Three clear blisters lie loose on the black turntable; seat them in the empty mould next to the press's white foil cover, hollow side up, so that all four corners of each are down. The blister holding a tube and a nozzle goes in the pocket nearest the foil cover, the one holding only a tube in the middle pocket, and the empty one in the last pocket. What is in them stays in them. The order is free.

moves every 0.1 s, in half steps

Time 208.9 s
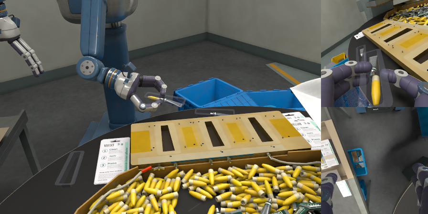C530 R394575433499600500600501492126t500425646i512574647m488574647e388486513 L498602431590536476464531412013t500517629i512488630m488484631e455514495

L519496497499512502500
L524498495499514502500
L527498493499516502500
L533498491501520503500
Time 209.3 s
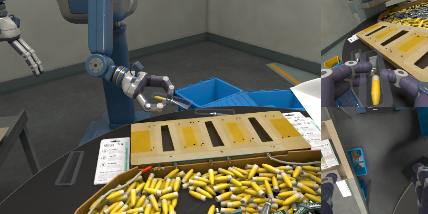C530 R394575433499600500600501492126t500425646i512574647m488574647e388486513 L504602428587537466454531416013t500517629i512488630m488484631e459510494

L539498487501524503500
L546496486501526503500
L550496485501528503500
L552498486501528503500
